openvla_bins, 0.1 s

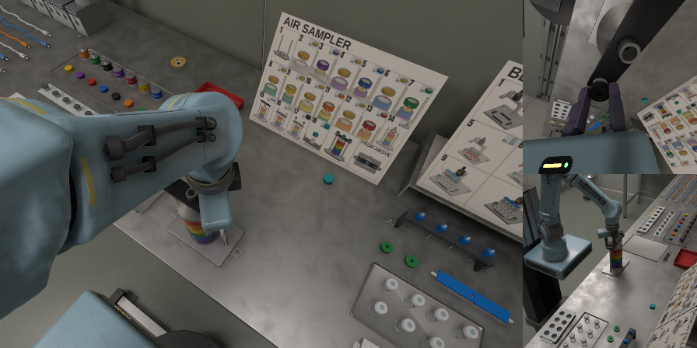R -77 49 495, -3 52 85, -20 -84 50, 27. Base. Camera 664, 4 -52 -86

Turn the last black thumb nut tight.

130 128 128 127 149 163 82 128 128 128
